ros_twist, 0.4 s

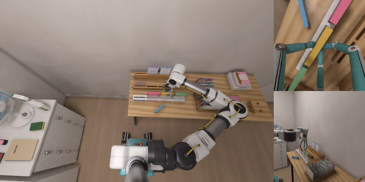R 486 -253 134, -9 3 -100, 100 -1 -10, 12, tips 0 -16 199, 7 8 197, -7 8 197. Base. Camera 65 -7 1064, 43 2 -90, 3 -100 0

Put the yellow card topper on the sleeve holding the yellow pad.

twist: {linear: {x: 0.000, y: 0.000, z: 0.000}, angular: {x: 0.00, y: 0.00, z: 0.00}}
gripper: {position: 0.035}
thumb: {thumb_x: 0.000, thumb_y: -0.051, thumb_z: 0.010}
index: {index_x: 0.053, index_y: 0.032, index_z: 0.013}
middle: {middle_x: -0.049, middle_y: 0.030, middle_z: 0.011}
cmd_vel: {linear: {x: 0.000, y: 0.000}, angular: {z: 0.000}}
